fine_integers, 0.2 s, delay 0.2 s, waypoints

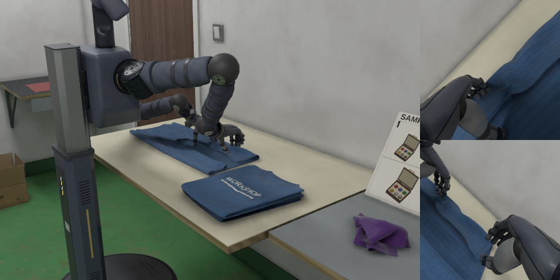R 419 -262 874, 39 12 -91, 87 29 40, 27, tips 15 26 124, 21 68 125, 4 68 125, -12 69 121, -28 71 109. L 474 -12 816, 3 0 -100, -98 17 -3, 79, tips 15 1 124, 21 -93 125, 4 -93 125, -12 -90 122, -27 -91 108. Base. Camera -634 -1620 1489, 55 77 -32, 81 -58 -2
41889,-26238,87407,16757,23124,4875,2745,1494,2556,12393,2145,6805,12486,385,6797,12488,-1240,6851,12139,-2794,7092,10932,47359,-1169,81634,-20054,23856,-361,7871,1506,98,12436,2112,-9267,12543,403,-9278,12509,-1246,-8985,12172,-2739,-9126,10845,0,0,0

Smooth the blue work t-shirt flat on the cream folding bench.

41892,-26249,87382,16643,23222,4892,2750,1507,2545,12396,2148,6809,12484,387,6802,12485,-1238,6856,12136,-2789,7109,10932,47726,-1142,81423,-19996,23939,-436,6322,1513,-1047,12498,2096,-8773,12546,401,-8979,12502,-1246,-8702,12172,-2740,-8892,10939,7,0,6
